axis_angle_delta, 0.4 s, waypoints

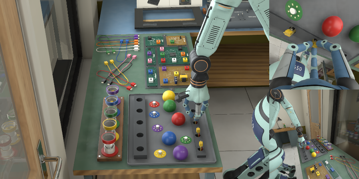R 294 -7 53, 0 0 -100, 0 -100 0, 12, tips 0 -13 146, 14 7 146, -11 6 147. Base. Camera 504 1289 1061, 2 -83 -56, -100 0 -3

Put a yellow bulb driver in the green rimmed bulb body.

position: 2.0 0.0 3.1; rotation: 0.86 -0.45 -0.23 0.1; gripper: 0.0; thumb: 0.0 0.7 -0.3; index: -1.0 -0.5 -0.5; middle: 1.1 -0.6 -0.6
base: 0.0 0.0 0.0
